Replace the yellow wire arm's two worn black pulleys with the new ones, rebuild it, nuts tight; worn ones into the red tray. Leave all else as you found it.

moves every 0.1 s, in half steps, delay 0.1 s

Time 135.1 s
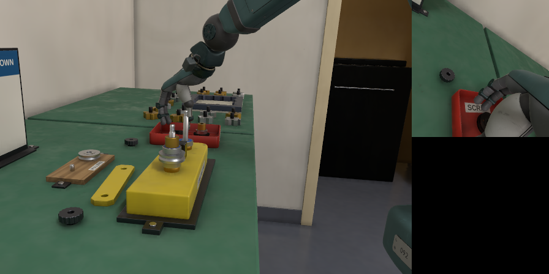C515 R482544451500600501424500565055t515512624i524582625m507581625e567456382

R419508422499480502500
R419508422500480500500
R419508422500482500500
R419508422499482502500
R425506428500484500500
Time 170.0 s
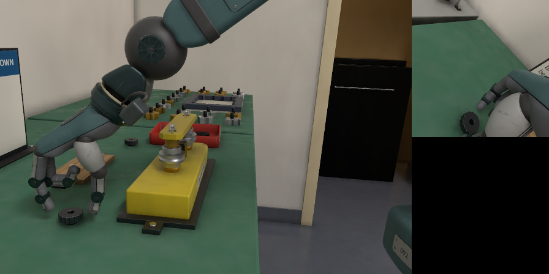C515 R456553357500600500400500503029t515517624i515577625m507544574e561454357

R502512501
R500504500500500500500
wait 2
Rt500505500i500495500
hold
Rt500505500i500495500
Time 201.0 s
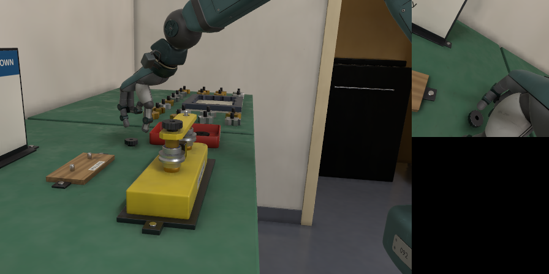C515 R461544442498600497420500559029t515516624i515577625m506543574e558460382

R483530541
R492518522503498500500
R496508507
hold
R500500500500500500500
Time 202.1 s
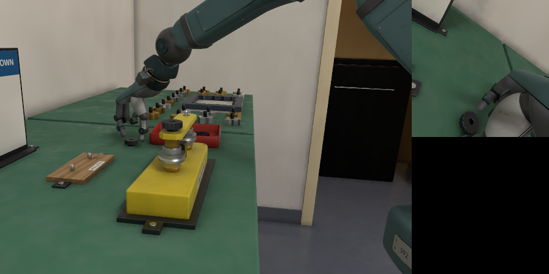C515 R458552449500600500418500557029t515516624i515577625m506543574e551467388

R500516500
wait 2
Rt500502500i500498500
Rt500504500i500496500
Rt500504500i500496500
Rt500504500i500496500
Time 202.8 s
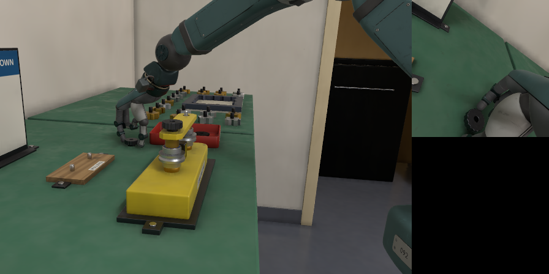C515 R458555449500600500418500558027t515517624i515575625m506543574e550468389

Rt500504500i500496500
Ri500496500
Rt500503500i500496500
Rt500504500i500496500
Ri500496500
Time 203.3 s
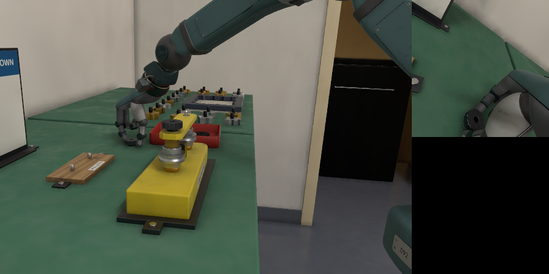C515 R458555449500600500418500558019t515523624i515569625m507543574e550468389

Rt500504500i500496500
Rt500502500
Rt500508498i501492498m500500497
Rt501514496i502486496
R501490498t501515496i502486496m500500497
R504474495t501516496i502485496m500500497
R514458483m500500497
R527448468500498500500m500500497
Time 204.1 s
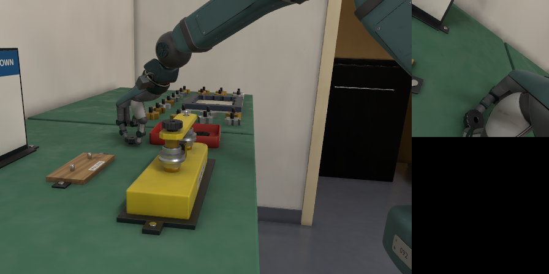C515 R458552449500600500418500557014t515526624i515567625m507543571e551467388

R543438453m500500497
R552432442500496500500
R559432435498496499500m500500497
R560436430498496499500
R563440427498494499500m500500497
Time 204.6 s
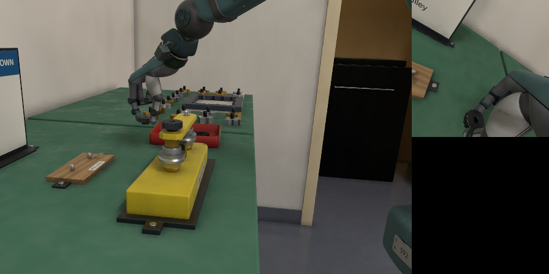C515 R470537436499600500417499555014t515526624i515567625m507543567e565455377

R564444426500494497500
R565454427498494499500
R563466430498494499500m500501499
R552480439498494499500
R538494453498494499500
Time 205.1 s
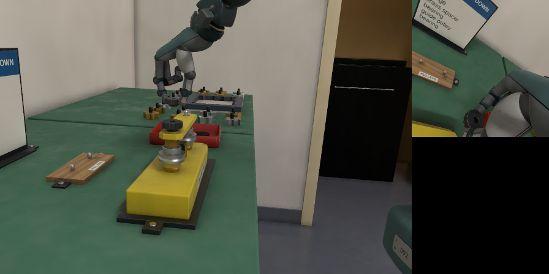C515 R487524417499600500414499551014t515526624i515567625m507544564e587447362

R522502471
hold
hold
hold
R499506502
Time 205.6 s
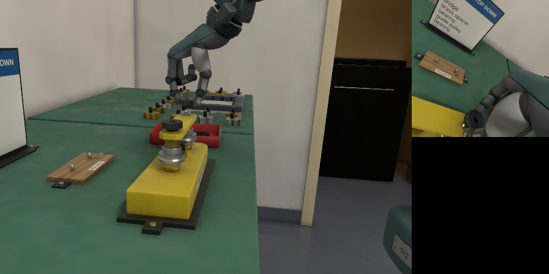C515 R492523410500600500413500549015t515526624i515567625m507544563e593446358

R497512500
R497514500
R500512500
hold
R500502500
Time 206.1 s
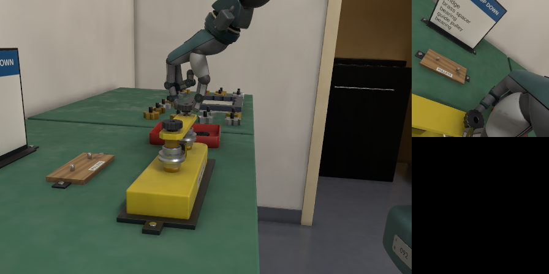C515 R492526411500600500413500549015t515526624i515567625m507544563e592446359

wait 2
R500500500500500500500t501508498i501492498
Rt501500500i500499500
Rt500498500i500502500
Rt500496500i500504500
Rt500491500i500510500m500499503
Rt500491500i500510500m500500506
Rt500494500i500506500m500498507
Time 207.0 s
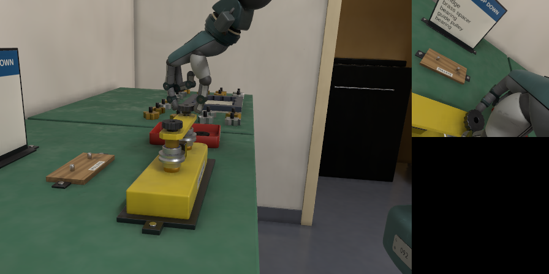C515 R492526411500600500413500549024t515520624i515574625m507544565e592446359

Rt500498500m500500506
Rm499500505
Rm499501504
R504500498502500501500
R514500496503500505500
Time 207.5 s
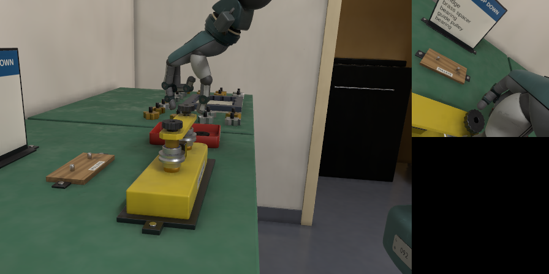C515 R492526411500600500413500549030t515516624i515578625m506544573e592446359

R522500495503502508500
R525502498503502508500
R523502501505502507500
R522502505503504505500i500496500
R523502504
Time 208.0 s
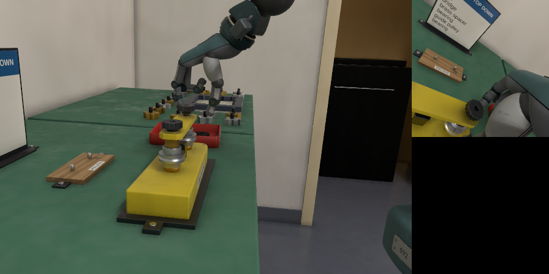C515 R497526410493600504414492550033t515516624i515583626m506544574e598446355

R524500500i501492499
R524500494500502500500i501491499
R520500486500500500500i501490499
R514500480500498500500i502490500
R507500477500496500500
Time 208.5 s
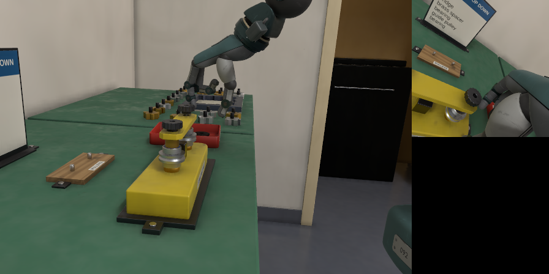C515 R502526410492600504415491552031t515516624i513579625m506544574e603446352

R499502473500494500500
R492502472500492497500i502497500
R485502477500492497500i502501500
R479502482500494500500i501503500
R478502486500494500500i500506501
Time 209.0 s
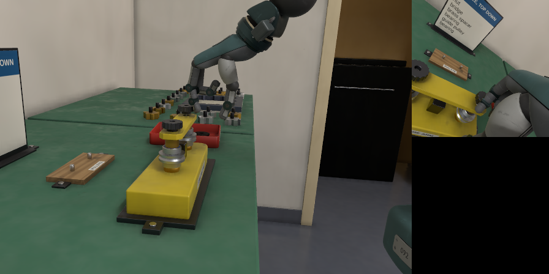C515 R502526404492600504413491548026t515516624i516569624m506544574e605446351

R475502492i500508501
R474502499i499509501
R476502506i499510501
R480500514i498512501
R486500520500502500500i498511501
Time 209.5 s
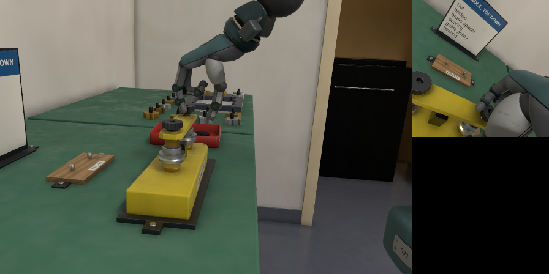C515 R496527403492600504411491546028t515516624i517573625m506544574e602446354

R492500525500504500500
R501502527500506500500i497505500
R506500524500506500500i498500499
R511500520500506500500i499498499
R517500517500506500500i500496499
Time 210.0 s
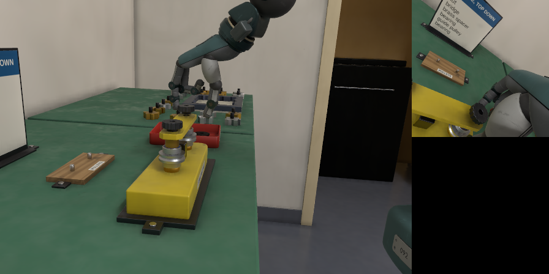C515 R495527409492600504413491549033t515516624i514584625m506544574e598446355

R521500513i500495500
R523500504500504500500i500494500
R523500498i501493500
R519500493i501493500
R517500486i502492500
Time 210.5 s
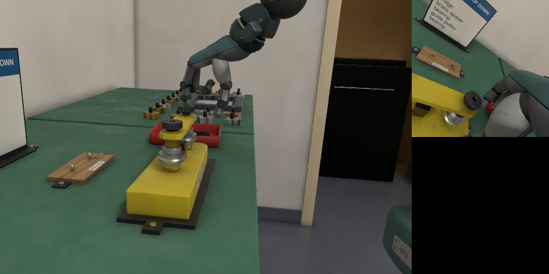C515 R500527411492600504415491552032t515516624i513582625m506544574e601446354

R513500479500496500500i502491500
R505500475i503491500
R497502473500494500500i503492500
R488502471501492498500
R482502474500492497500i502500501
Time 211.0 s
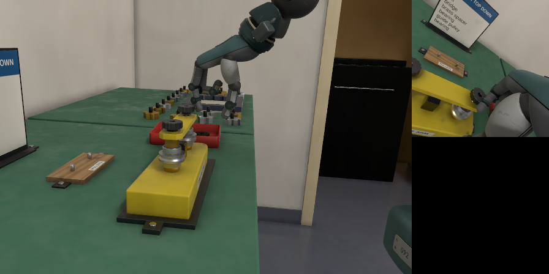C515 R503527406492600504414491550027t515516624i515571625m506543574e605446351

R479502482498492499500i501504501
R476502488500494500500i501506501
R475502492500496500500i500508501
R474502499i499510501
R475502508i499511501
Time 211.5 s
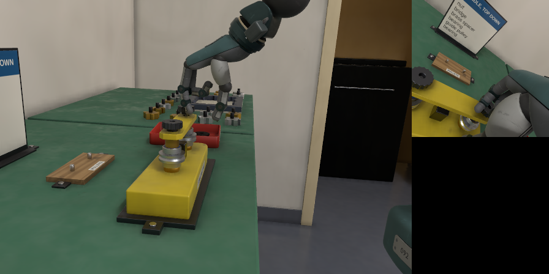C515 R498527403492600504412491546026t515516624i517569625m506544574e603446353

R480500514i498512500
R487500521500502500500i498511500
R495500525500504500500
R502500525500506500500i497504500
R504500520i498500499
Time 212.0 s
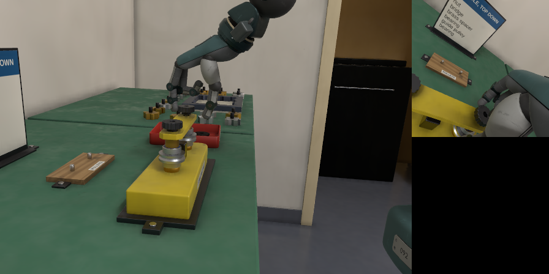C515 R495527407493600504412492547033t515516624i516584626m506544574e599446355

Ri498497499
Ri499496500
Ri500495500
Ri500494500
Ri501493500
Ri501493500
Ri501492500
R505500504500502500500i501491500
R511500509500504500500
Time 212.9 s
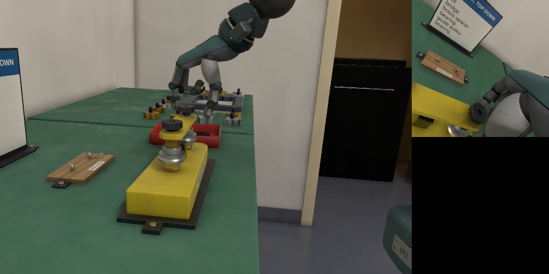C515 R495527409493600504413491548032t515516624i514582625m506544574e598446355

R518500510500506500500i501490499
R522500508i501490499
R523500504500504500500i501489499
R523500498i502489499
R521500491i502489499
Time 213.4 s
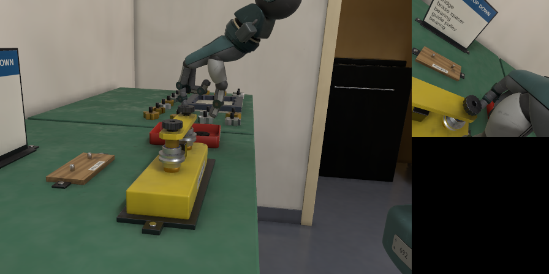C515 R499527411492600504415491552031t515516624i514580625m506544574e600446354

R517500486i502490499
R513500479
R507500480500496500500i501497500
R501502477501494498500i501499500
R497502476500494500500i501501501
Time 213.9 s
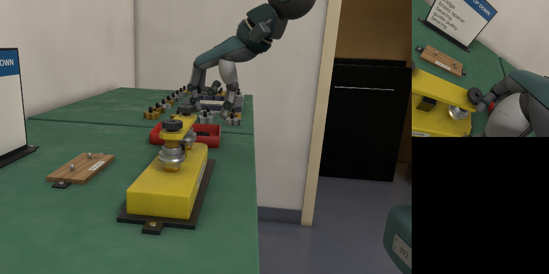C515 R503527408492600504415491552027t515516624i515571625m506544574e604446352

R490500478500494500500i501503501
R486500480498494499500i500505501
R482502484498494499500i500506501
R478502489500494500500i500508500
R478502495i499509500
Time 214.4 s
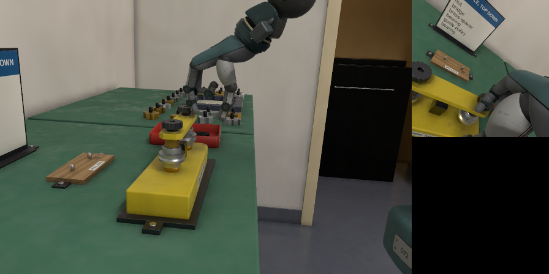C515 R501527403492600504412491547026t515516624i516570625m506544574e605446352

R477502502i499510500
R478500507i498511501
R481500513i498512501
R487500518500502500500i498510501
R492500522500504500500
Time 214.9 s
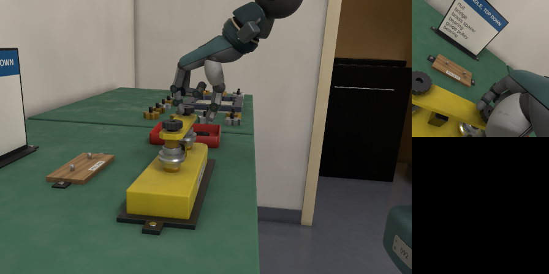C515 R496527403492600504411491545030t515516624i516577626m506544574e601446354

R496500523500504500500i498503500
R502500523500506500500i498499499
R509500521500506500500i499497499
R513500519500506500500i500495499
R517500514i501494500
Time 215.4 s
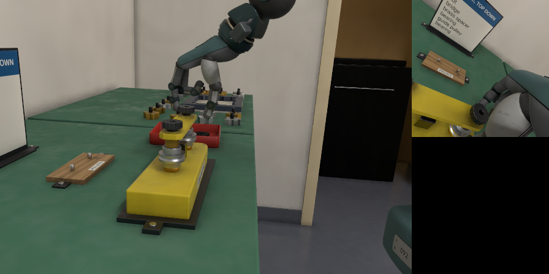C515 R495527409493600504413492549033t515516624i514584625m506544574e598446355

R519500508500504500500i501494500
R520500504i501493500
R521500500500502500500i501491500
R521500494i501490500
R519500487
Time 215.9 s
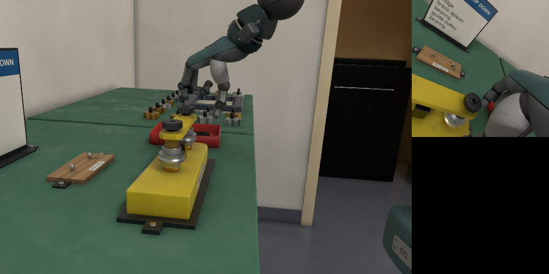C515 R500527411493600504415491552032t515516624i514582625m506544574e601446354

R513500482500498500500i502491500
R508500478500496500500i502492500
R500502476500494500500i503493500
R494502474500494500500
R488502477500494500500i502500500
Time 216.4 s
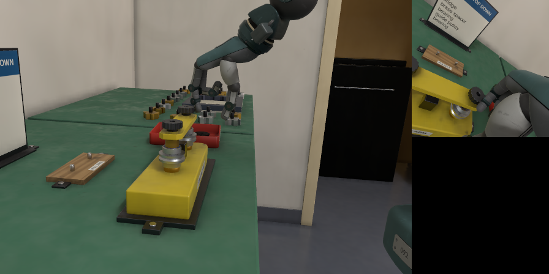C515 R503527407492600504414491551027t515516624i515572625m506544574e605446351

R486502480500492500500i501504500
R482502484i500506500
R478502489498494499500i500508501
R477500493i499509501
R476500500i499510501
